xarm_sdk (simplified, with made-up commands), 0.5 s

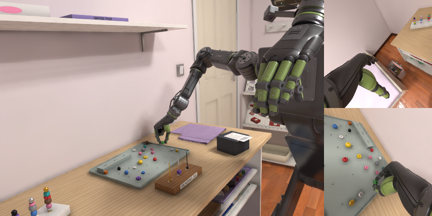R 301 -557 56, 0 0 -100, 79 -62 0, 5, tips 15 32 125, 16 59 126, 7 45 65, -10 42 57, -22 41 52. L 509 227 403, 0 0 -100, -100 0 0, 96, tips 15 12 123, 21 -106 124, 4 -106 125, -13 -107 122, -28 -104 102. Base. Camera 933 502 511, -51 -83 -22, -84 53 -7
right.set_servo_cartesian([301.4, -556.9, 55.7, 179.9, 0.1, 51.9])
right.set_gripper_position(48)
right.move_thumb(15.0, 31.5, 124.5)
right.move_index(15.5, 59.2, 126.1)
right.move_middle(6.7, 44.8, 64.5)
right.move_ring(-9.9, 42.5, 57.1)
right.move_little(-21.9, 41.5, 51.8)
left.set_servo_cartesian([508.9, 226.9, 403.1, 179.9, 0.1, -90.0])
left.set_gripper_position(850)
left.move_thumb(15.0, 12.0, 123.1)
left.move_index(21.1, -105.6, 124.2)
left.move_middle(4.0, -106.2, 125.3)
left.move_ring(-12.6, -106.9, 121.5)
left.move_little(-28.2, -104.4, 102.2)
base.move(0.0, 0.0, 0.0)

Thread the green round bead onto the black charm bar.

right.set_servo_cartesian([328.9, -431.1, 104.4, 180.0, 0.3, 76.1])
right.set_gripper_position(0)
right.move_thumb(15.3, 40.0, 122.4)
right.move_index(16.6, 50.7, 123.6)
right.move_middle(6.6, 44.4, 64.6)
right.move_ring(-10.0, 42.8, 57.0)
right.move_little(-21.4, 41.1, 52.0)
left.set_servo_cartesian([509.1, 227.0, 402.9, 179.9, 0.0, -90.0])
